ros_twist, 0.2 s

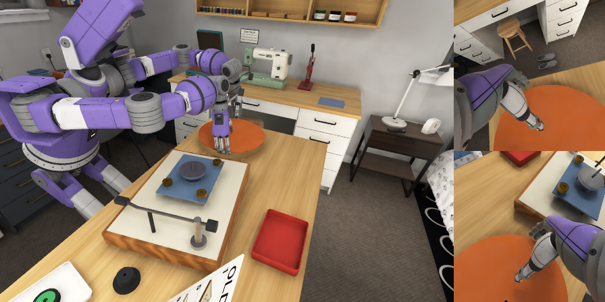R 564 125 933, 15 46 -88, 10 -89 -45, 90, tips 15 -6 125, 21 99 125, 4 99 126, -12 100 121. L 547 361 932, 16 -43 -89, 8 -89 45, 90, tips 15 5 125, 21 -99 125, 4 -99 126, -12 -100 122. Base. Camera 741 -649 1423, -19 80 -56, 97 25 3

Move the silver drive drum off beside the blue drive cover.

right_twist: {linear: {x: -0.002, y: -0.013, z: 0.112}, angular: {x: 0.00, y: 0.00, z: 0.00}}
right_gripper: {position: 0.090}
right_thumb: {thumb_x: 0.000, thumb_y: 0.000, thumb_z: 0.000}
right_index: {index_x: 0.000, index_y: 0.000, index_z: 0.000}
right_middle: {middle_x: 0.000, middle_y: 0.000, middle_z: 0.000}
right_ring: {ring_x: 0.000, ring_y: 0.000, ring_z: 0.000}
left_twist: {linear: {x: -0.001, y: 0.013, z: 0.118}, angular: {x: 0.00, y: 0.00, z: 0.00}}
left_gripper: {position: 0.090}
left_thumb: {thumb_x: 0.000, thumb_y: 0.000, thumb_z: 0.000}
left_index: {index_x: 0.000, index_y: 0.000, index_z: 0.000}
left_middle: {middle_x: 0.000, middle_y: 0.000, middle_z: 0.000}
left_ring: {ring_x: 0.000, ring_y: 0.000, ring_z: 0.000}
cmd_vel: {linear: {x: 0.000, y: 0.000}, angular: {z: 0.00}}
